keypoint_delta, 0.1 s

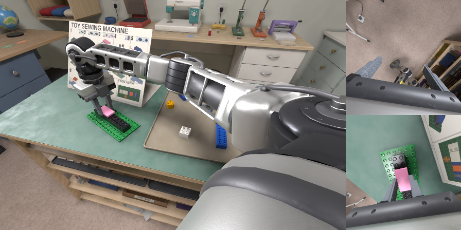R -249 358 430, 0 100 0, 60 0 80, 31. L -512 284 -250, 0 100 0, -5 0 100, 110. Base. Head -47 42. Camera 407, 0 67 74, 100 0 0

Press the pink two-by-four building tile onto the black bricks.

R500506500519500524481500476 L500500500 B500500500
